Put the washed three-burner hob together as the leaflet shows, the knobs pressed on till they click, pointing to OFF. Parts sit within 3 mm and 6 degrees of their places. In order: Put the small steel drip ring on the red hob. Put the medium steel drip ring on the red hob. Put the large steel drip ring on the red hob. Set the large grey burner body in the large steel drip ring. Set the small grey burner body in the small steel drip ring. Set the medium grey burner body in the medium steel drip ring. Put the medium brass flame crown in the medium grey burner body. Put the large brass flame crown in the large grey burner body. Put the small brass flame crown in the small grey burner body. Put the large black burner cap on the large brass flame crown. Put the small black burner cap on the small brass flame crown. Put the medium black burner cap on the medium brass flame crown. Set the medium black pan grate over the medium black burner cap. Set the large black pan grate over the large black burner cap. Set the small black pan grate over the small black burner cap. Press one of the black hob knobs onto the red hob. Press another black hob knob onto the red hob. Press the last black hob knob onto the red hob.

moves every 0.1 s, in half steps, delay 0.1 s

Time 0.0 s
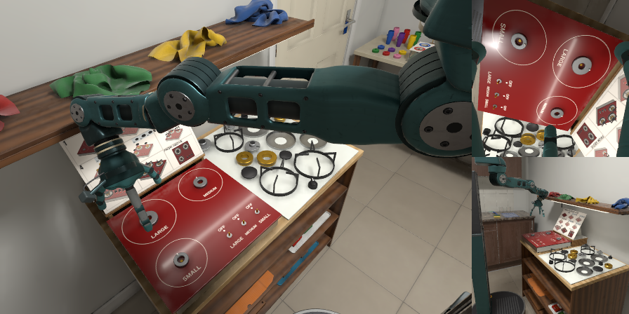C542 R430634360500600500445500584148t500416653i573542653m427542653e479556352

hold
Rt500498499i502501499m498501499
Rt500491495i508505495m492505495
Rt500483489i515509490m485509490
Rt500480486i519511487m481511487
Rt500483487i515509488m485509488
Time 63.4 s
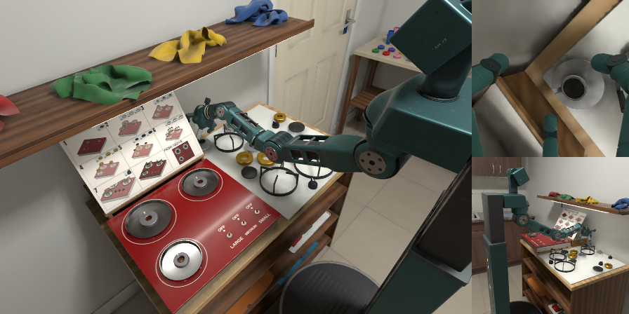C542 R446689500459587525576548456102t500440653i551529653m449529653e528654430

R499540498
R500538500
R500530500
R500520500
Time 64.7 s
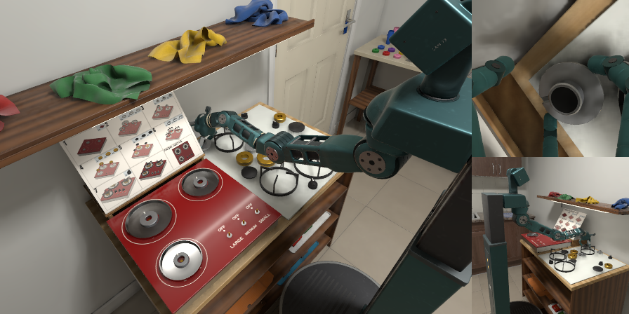C542 R446698500459588525576548456087t500452653i546527653m454527653e528654430

Rt500499499i498499499m502499499
Rt500501499i493496499m507496499
Rt500505499i486492498m513493498
Rt500510499i482490498m517490498
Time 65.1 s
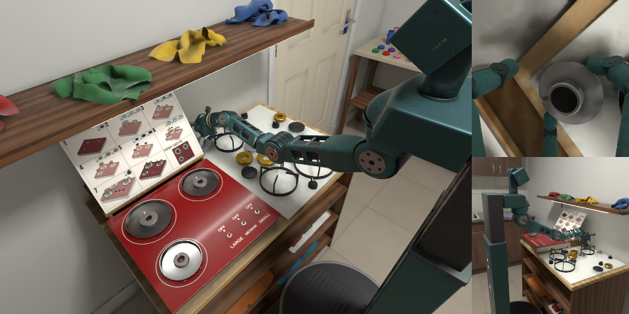C542 R446698500459588525576548456083t500456652i546526652m455526653e528655430

Rt500508499
Rm516491497
hold
R501496502
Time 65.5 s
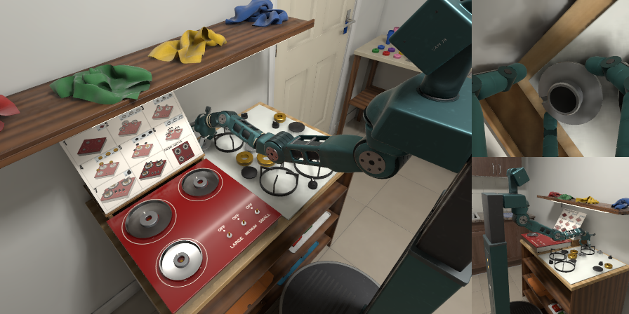C542 R446698500459588525576548456079t500461651i545526652m455526653e528655430

R501484502
R501468502
R500452500
R502438496500498500500
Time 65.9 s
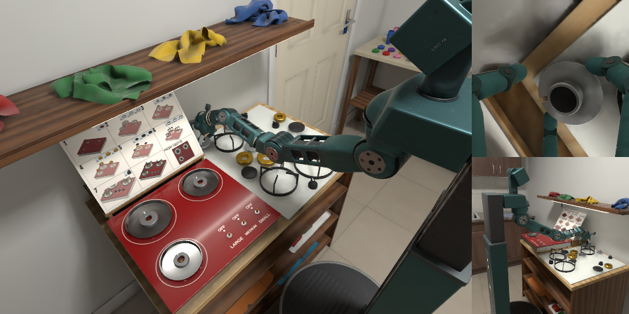C542 R446693500459588525576548456079t500462651i546526652m455526652e528654430

R510424487
R519416479500496500500
R531418469
R539420462
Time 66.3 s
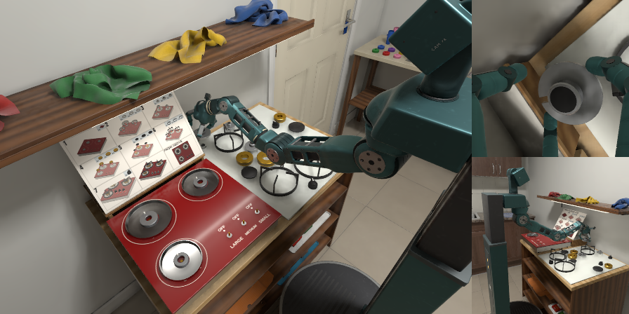C542 R449677496458587524577549458079t500462651i546526652m455526652e530657429

R548428458500500500500
R551436455
R554458455499502498500
R549478462499504498500
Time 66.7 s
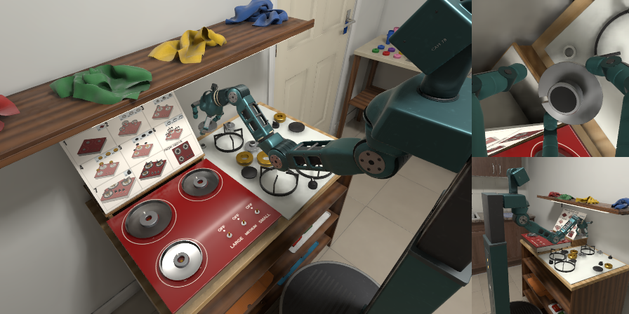C542 R459664487458587525576549458079t500462651i546526652m455526652e533663427

R534506475
R518524487
R506522495
R502508499
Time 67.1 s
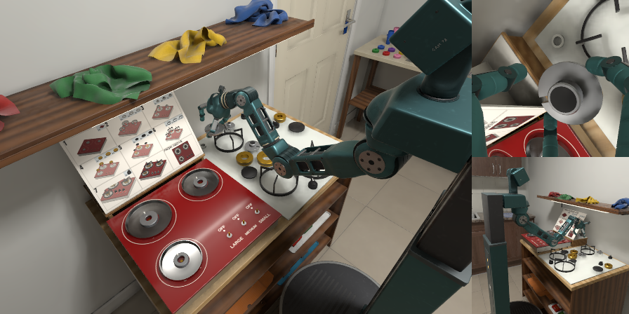C542 R464667483458587525576549456079t500462651i546526652m455526652e536668424

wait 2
R500498500500502500500
hold
R500500500
hold
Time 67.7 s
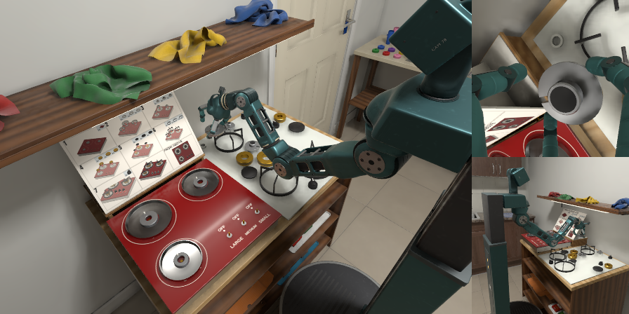C542 R464667483458587525575549456079t500462651i546526652m455526652e535668424

hold
Re503494497
Re506490495
Re506490495
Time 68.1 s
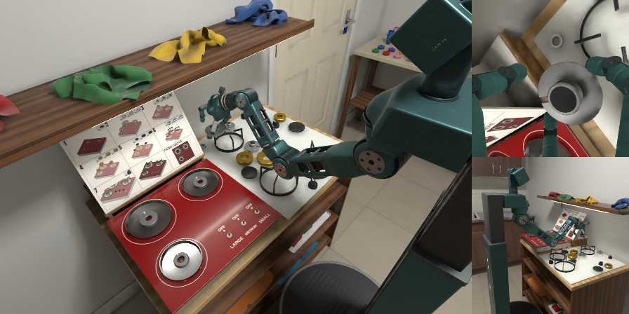C542 R464667484458587525575549456079t500462651i546526652m455526652e536667423

Re506490495
Re508488494
Re509484492
Re509484492
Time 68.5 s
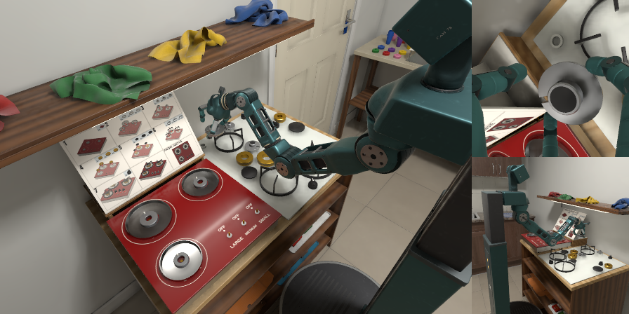C542 R464667484458587525575549456079t500462651i546526652m455526652e537664422

Re511482491
Re509480490
Re511478488
Re511476488
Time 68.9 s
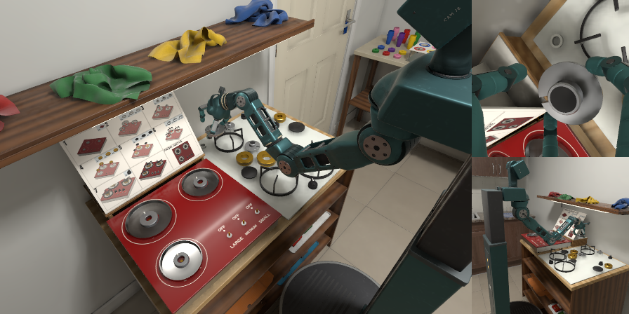C542 R464667484458587525575549456079t500462651i546526652m455526652e539660420

Re511474488
R502500499e511472488
Re511470488
Re511468488
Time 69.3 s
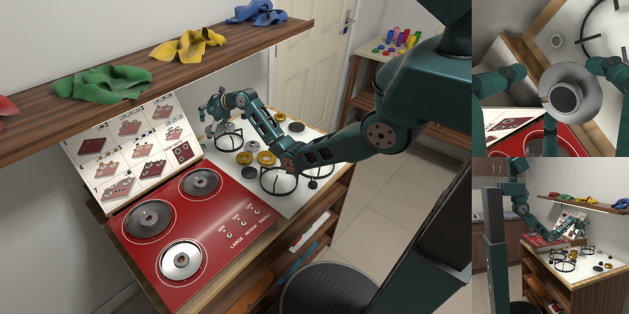C542 R464667483458587525575548456079t500462651i546526652m455526652e541655417

Re509466490
R500500500e509466490
Re508466491
Re509466492
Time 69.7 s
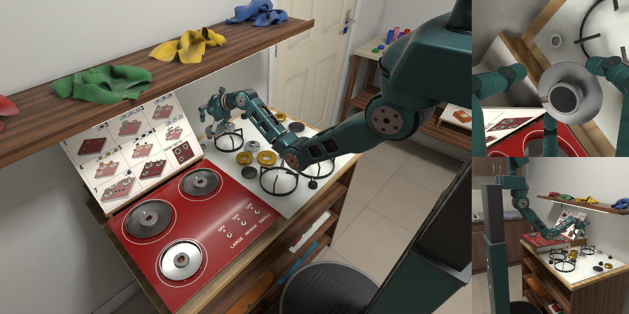C542 R464667484458587525575549456079t500462651i546526652m455526652e543648415

Re509466492
Re508464494
Re508464494
Re506464495
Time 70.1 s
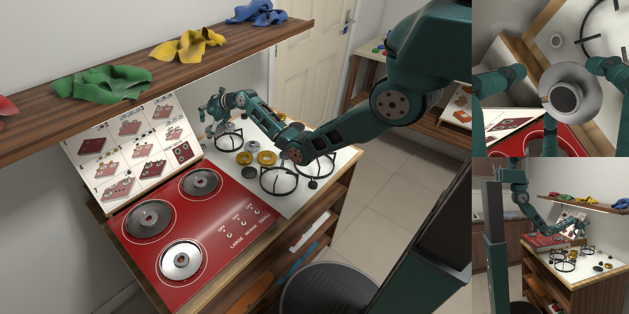C542 R464667484458587525575549456079t500462651i546526652m455526652e545640414

Re506464495
Re505462496
Re505460496
Re503458497
